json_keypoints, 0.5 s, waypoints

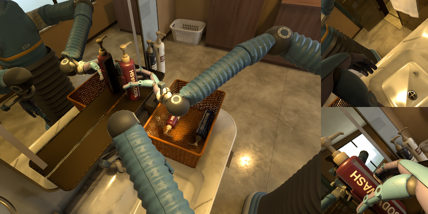R 1007 130 440, 94 35 0, 34 -94 5, 60, tips 15 5 144, 23 80 142, 6 80 142, -11 80 137. L 777 388 307, 21 1 -98, 98 4 21, 97, tips 15 14 141, 23 -98 142, 6 -97 142, -10 -98 137. Camera 575 577 937, 36 -56 -74, -87 -48 -6
{"right": {"points": [894.8, 88.1, 439.5, 993.6, 167.1, 437.7, 1021.3, 91.9, 441.5], "thumb": [14.6, 4.6, 143.7], "index": [22.7, 80.0, 142.3], "middle": [5.9, 79.7, 142.3], "ring": [-11.0, 80.3, 137.5]}, "left": {"points": [751.0, 387.0, 423.8, 833.7, 390.2, 319.1, 719.6, 385.8, 294.0], "thumb": [15.0, 14.3, 141.2], "index": [23.0, -97.6, 141.8], "middle": [5.9, -97.5, 142.0], "ring": [-10.4, -98.3, 137.4]}}

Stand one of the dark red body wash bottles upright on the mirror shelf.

{"right": {"points": [893.7, 88.3, 433.5, 995.0, 160.4, 430.3, 1017.5, 99.3, 433.7], "thumb": [17.2, 34.5, 145.6], "index": [21.0, 60.3, 138.4], "middle": [4.9, 69.7, 139.3], "ring": [-10.0, 74.3, 137.4]}, "left": {"points": [750.1, 387.3, 424.6, 833.1, 390.3, 320.0, 718.6, 386.0, 294.8], "thumb": [15.3, 15.0, 141.0], "index": [22.9, -97.7, 141.7], "middle": [5.9, -97.6, 142.0], "ring": [-10.4, -98.1, 137.4]}}
